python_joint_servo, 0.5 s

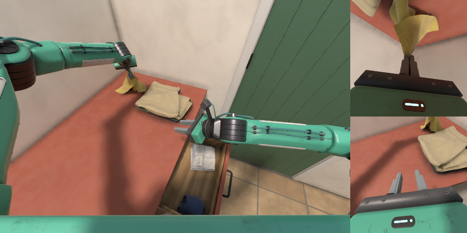R joints 66 49 -85 134 32 -40 43, 483 -22 993, 46 73 -50, 84 -54 0, 33. L joints 102 24 -124 61 71 -47 -108, 894 277 1016, 66 20 -72, -30 95 -1, 2. Torso joints 654. Base. Head 0 48. Camera 135 -1 1443, 67 0 -75, 0 -100 0
right.servo_j([1.146, 0.857, -1.489, 2.333, 0.563, -0.694, 0.759])
right.gripper.move(0.033)
left.servo_j([1.786, 0.414, -2.168, 1.069, 1.246, -0.815, -1.890])
left.gripper.move(0.002)
torso.move(0.654)
base.move(0.000, 0.000, 0.000)
head.move(-0.001, 0.839)

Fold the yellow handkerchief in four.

right.servo_j([1.146, 0.856, -1.489, 2.333, 0.562, -0.695, 0.760])
left.servo_j([1.956, 0.474, -2.165, 1.234, 1.325, -1.109, -1.706])
left.gripper.move(0.000)
head.move(-0.003, 0.839)
